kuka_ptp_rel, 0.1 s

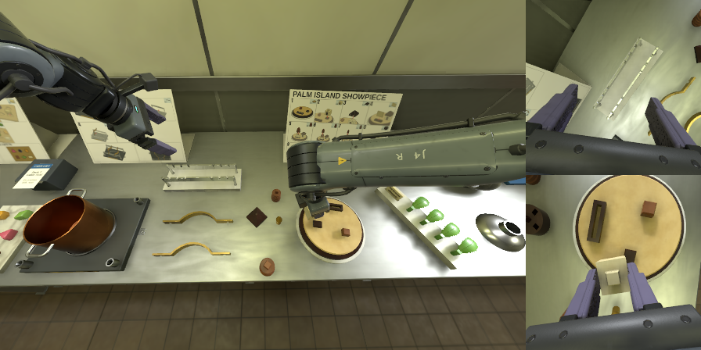R joints 125 16 -127 111 -72 18 73, 452 -171 121, 6 -30 -95, -98 -20 0, 39. L joints 131 47 -113 95 -69 18 -108, 593 259 304, 40 -20 -90, -87 -39 -30, 94. Torso joints 553. Base. Camera 231 -1 635, 56 -1 -83, -2 -100 0

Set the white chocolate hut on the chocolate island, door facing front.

R: PTP_REL {A1 -0.58, A2 0.70, A3 0.27, A4 0.19, A5 -0.66, A6 0.52, A7 3.44}
R: GRIP(34.0)
